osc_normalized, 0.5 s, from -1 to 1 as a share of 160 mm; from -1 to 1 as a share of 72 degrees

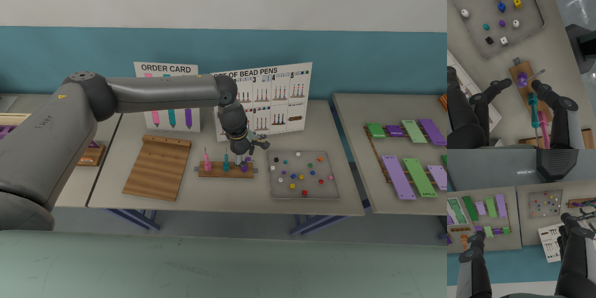R 392 -502 536, 0 0 -100, 0 100 0, 126, tips 0 -75 145, 23 74 147, 0 74 147, -23 74 147. L 472 -76 130, -4 -29 -96, -88 47 -11, 34, tips 0 27 145, 23 -103 129, 0 -25 147, -23 -102 130. Base. Head 2 59. Camera 123 0 763, 52 2 -86, 4 -100 0

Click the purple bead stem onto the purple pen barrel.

[0.000, 0.000, 0.000, 0.000, 0.000, 0.000, -1.00, 0.000, 0.000, 0.000, 0.000, 0.000, 0.000, 0.000, 0.000, 0.000, 0.000, 0.000, 0.000, -0.036, -0.029, 0.014, 0.000, 0.000, 0.000, 0.47, 0.000, 0.000, 0.000, 0.000, 0.000, 0.000, 0.000, 0.000, 0.000, 0.000, 0.000, 0.000, 0.000, 0.000, 0.000, 0.000, 0.000]
